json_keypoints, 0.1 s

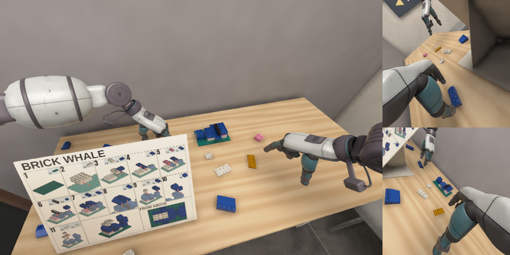R 559 -239 131, 7 -2 -100, 70 71 4, 85, tips 21 -14 152, 22 129 153, 9 55 93. L 621 237 56, 1 1 -100, -7 100 0, 46, tips 21 -12 153, 21 -104 154, 9 -55 93. Base. Head 11 46. Camera 226 15 596, 68 13 -72, 19 -98 0
{"right": {"points": [550.4, -236.8, 250.5, 522.3, -276.1, 128.7, 596.3, -201.2, 133.0], "thumb": [21.4, -13.9, 151.8], "index": [21.8, 129.3, 152.5], "middle": [8.6, 54.5, 93.1]}, "left": {"points": [619.6, 236.7, 175.9, 618.8, 270.4, 56.1, 623.7, 204.2, 55.8], "thumb": [21.1, -12.4, 153.1], "index": [20.9, -103.8, 154.4], "middle": [8.7, -54.5, 92.8]}, "base": [0.0, 0.0, 0.000], "head": [0.189, 0.807]}

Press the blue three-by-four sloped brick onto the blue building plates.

{"right": {"points": [546.5, -236.0, 246.8, 509.2, -272.4, 126.5, 585.8, -200.3, 127.0], "thumb": [21.2, -13.5, 151.9], "index": [22.1, 129.5, 152.5], "middle": [8.6, 54.3, 93.2]}, "left": {"points": [619.6, 236.7, 176.0, 618.8, 270.4, 56.2, 623.7, 204.1, 55.9], "thumb": [21.2, -12.1, 153.1], "index": [20.9, -104.0, 154.4], "middle": [8.7, -54.2, 92.6]}, "base": [0.0, -0.1, 0.000], "head": [0.186, 0.808]}
